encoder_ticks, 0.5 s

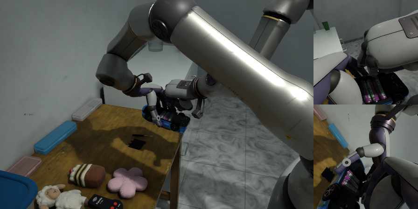R joints -48 60 113 -115 57 119, 498 166 191, 41 -30 -86, 88 40 27, 0, tips 23 48 88, 22 51 137, 6 36 99, -11 30 88. L joints 9 48 75 28 64 -72, 510 202 169, -39 -25 -89, -52 86 -1, 66, tips 15 -5 137, 26 -88 138, 6 -88 138, -15 -87 134. Camera -81 667 612, 71 -52 -47, -59 -81 0
1497,2726,3334,734,2697,3400,0,23,48,88,22,51,137,6,36,99,-11,30,88,2145,2596,2899,2368,2777,1227,66,15,-5,137,26,-88,138,6,-88,138,-15,-87,134

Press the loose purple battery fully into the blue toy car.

1505,2714,3343,727,2692,3396,0,23,48,88,22,51,137,5,37,99,-11,30,88,2142,2594,2895,2368,2780,1232,51,22,-39,133,25,-72,136,5,-79,136,-15,-85,133
